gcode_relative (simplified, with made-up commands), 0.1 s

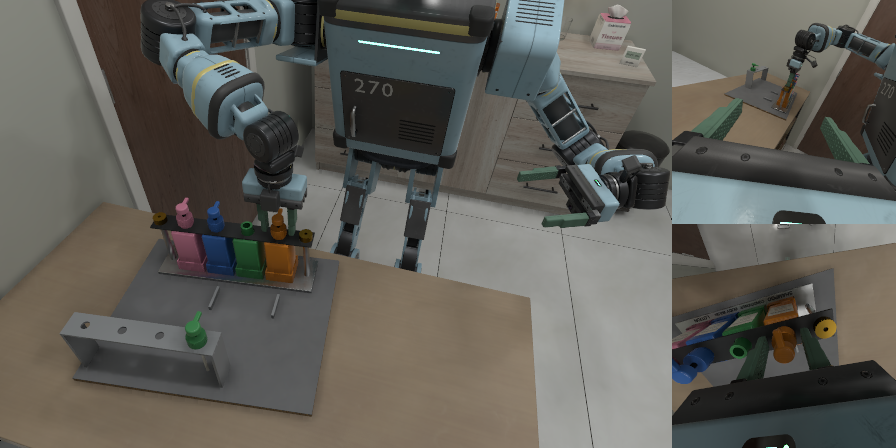R 469 -146 957, 1 0 -100, -13 99 0, 45. L 331 323 1052, 38 -92 -7, -92 -39 8, 110. Base. Camera 1041 139 1560, -70 -20 -69, -30 95 3

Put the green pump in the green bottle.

T1 G91 G1 X0.0 Y0.0 Z5.4
